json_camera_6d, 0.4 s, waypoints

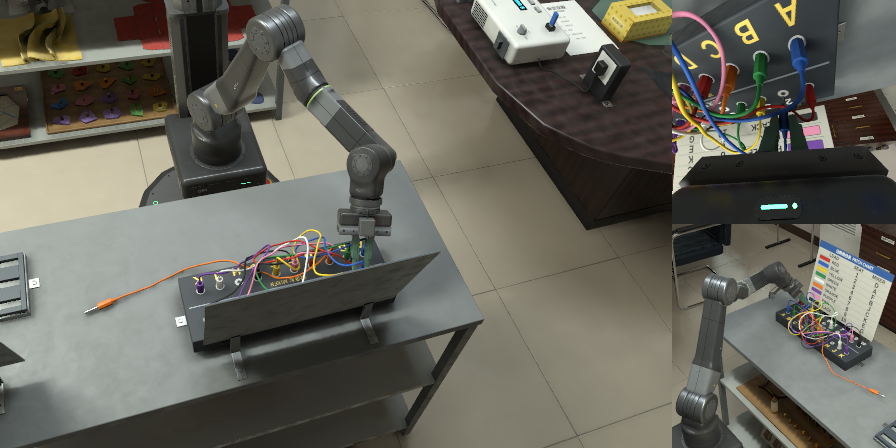R 54 90 1358, -6 97 24, 99 3 13, 14. Base. Camera 1232, 12 -60 -79
{"arm": {"position": [0.054, 0.090, 1.358], "rotation": [-0.120, -0.251, 0.961, 0.991, 0.031, 0.132], "gripper": 0.014}, "base": [0.000, 0.000, 0.000]}

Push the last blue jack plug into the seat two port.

{"arm": {"position": [0.054, 0.092, 1.362], "rotation": [-0.124, -0.261, 0.957, 0.991, 0.023, 0.135], "gripper": 0.000}, "base": [0.000, 0.000, 0.000]}
